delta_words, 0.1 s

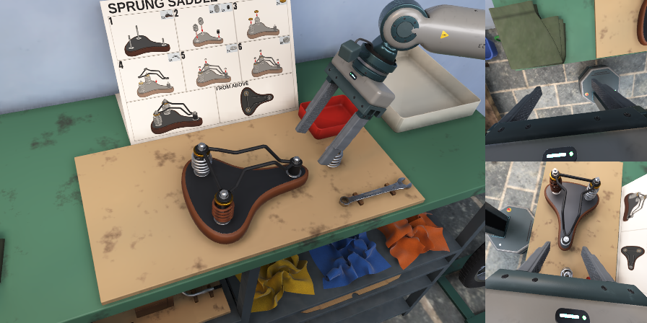R 181 556 582, -39 91 -15, -39 -1 92, 80. L -319 408 197, 0 100 0, 93 0 38, 128. Base. Camera 676, 5 73 68, 100 -8 0

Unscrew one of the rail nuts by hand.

R left 7 down 22 near 3 cw 1 L left 1 down 1 B500500500
